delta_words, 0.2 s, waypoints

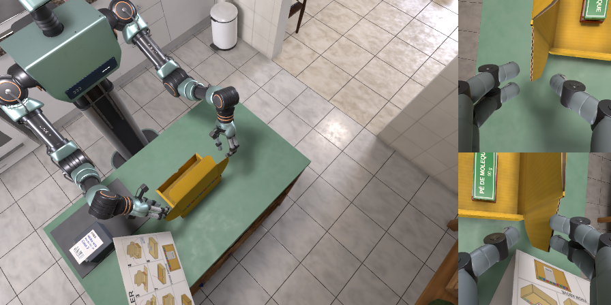R -266 1020 234, 53 84 15, 74 -36 -57, 30, tips 0 -24 146, 12 22 146, -12 23 146. L -30 1006 462, -4 91 -42, -76 25 60, 30, tips 0 24 146, 12 -23 146, -12 -23 146. Base. Camera 1251, -1 91 41, 100 1 0

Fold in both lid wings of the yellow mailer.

R right 5 up 10 near 15 tipaway 1 cw 7 tipleft 6 open 1t500500500i500500500m500499500 L right 0 close 1t500500500i500500500m500500500 B500500500
